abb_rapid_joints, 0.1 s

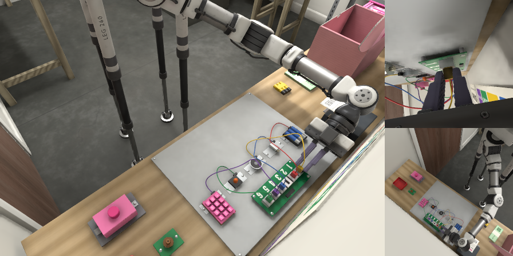R joints -60 64 69 58 67 87 -96, 829 166 40, 19 -80 -56, 97 23 0, 14. Torso joints 638. Base. Camera 982 -265 632, -53 30 -79, 47 88 2
MoveAbsJ [-60.0,64.3,68.8,58.2,67.4,87.0,-95.8], vmax, fine, tool0;
g_MoveTo 13.9;
Set_torso [637.7];
Set_base [0.0,0.0,0.0];

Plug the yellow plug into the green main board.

MoveAbsJ [-59.8,64.2,68.9,57.8,67.4,87.2,-95.6], vmax, fine, tool0;
g_MoveTo 28.9;
Set_base [-0.1,0.0,0.0];
